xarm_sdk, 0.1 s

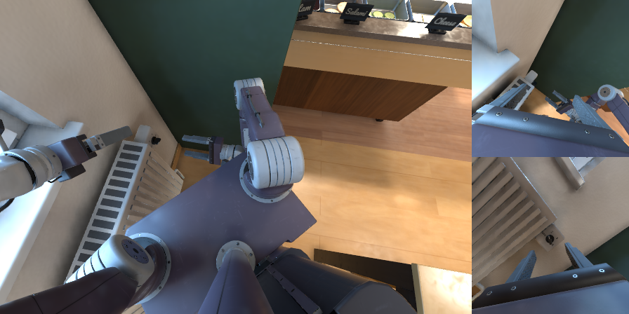R 372 -67 613, 72 70 0, 30 -31 90, 70. L 346 97 911, 46 -50 -73, -42 -85 32, 110. Camera -14 -33 1352, 29 -21 -93, -58 -81 0
right.set_servo_cartesian([372.1, -67.4, 612.7, 89.9, -25.4, 134.3])
right.set_gripper_position(540)
left.set_servo_cartesian([346.3, 97.5, 910.5, 156.0, -36.9, -11.1])
left.set_gripper_position(850)

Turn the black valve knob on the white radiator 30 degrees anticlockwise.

right.set_servo_cartesian([363.5, -75.0, 612.3, 89.9, -25.4, 134.8])
left.set_servo_cartesian([346.2, 97.4, 910.5, 156.2, -36.9, -11.1])
